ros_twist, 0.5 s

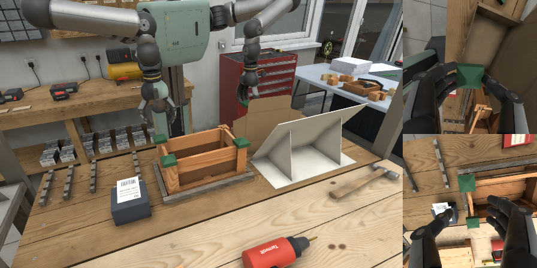R 394 -296 1127, 0 0 -100, 31 95 0, 64, tips 0 -41 145, 23 40 146, 0 41 147, -23 40 146. L 403 158 1075, 0 1 -100, 99 -14 0, 44, tips 0 31 145, 23 -31 147, 0 -31 147, -23 -31 147. Base. Camera 1097 -586 1498, -71 48 -51, 58 81 -4

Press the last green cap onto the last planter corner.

right_twist: {linear: {x: 0.000, y: -0.001, z: 0.000}, angular: {x: 0.00, y: 0.00, z: 0.00}}
right_gripper: {position: 0.064}
right_thumb: {thumb_x: 0.000, thumb_y: 0.000, thumb_z: 0.000}
right_index: {index_x: 0.000, index_y: 0.000, index_z: 0.000}
right_middle: {middle_x: 0.000, middle_y: 0.000, middle_z: 0.000}
right_ring: {ring_x: 0.000, ring_y: 0.000, ring_z: 0.000}
left_twist: {linear: {x: -0.005, y: -0.258, z: 0.062}, angular: {x: 0.00, y: 0.00, z: -0.10}}
left_gripper: {position: 0.029}
left_thumb: {thumb_x: 0.000, thumb_y: 0.000, thumb_z: 0.000}
left_index: {index_x: 0.000, index_y: 0.000, index_z: 0.000}
left_middle: {middle_x: 0.000, middle_y: 0.000, middle_z: 0.000}
left_ring: {ring_x: 0.000, ring_y: 0.000, ring_z: 0.000}
cmd_vel: {linear: {x: 0.000, y: 0.000}, angular: {z: 0.000}}
